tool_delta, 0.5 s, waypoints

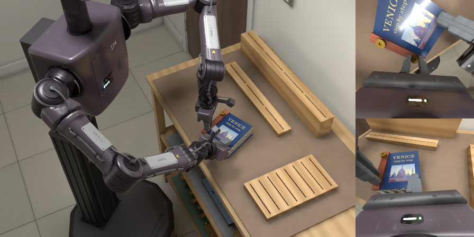R 102 1423 1146, 58 52 63, 74 0 -67, 0. L 33 1413 1226, 0 100 0, -35 0 -94, 20. Base. Camera 1498, -4 74 67, 100 6 0

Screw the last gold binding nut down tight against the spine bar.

R496500501500499500501 L500500501499500628495 B500500500
